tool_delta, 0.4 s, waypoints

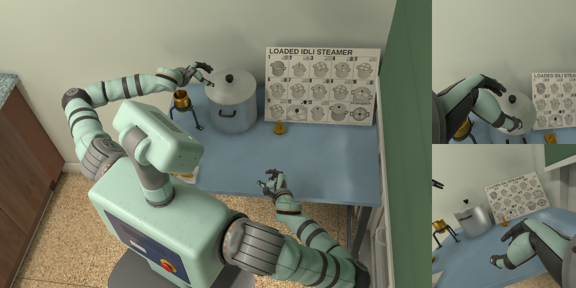R 14 1281 852, -69 47 56, 63 0 78, 22, tips 13 16 104, 13 63 106, 5 37 63. L -147 1088 1160, 73 68 8, 10 1 -99, 61, tips 12 -3 105, 18 -76 106, 3 -76 105. Base. Camera 1412, -9 78 62, 99 12 0

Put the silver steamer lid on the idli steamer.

done
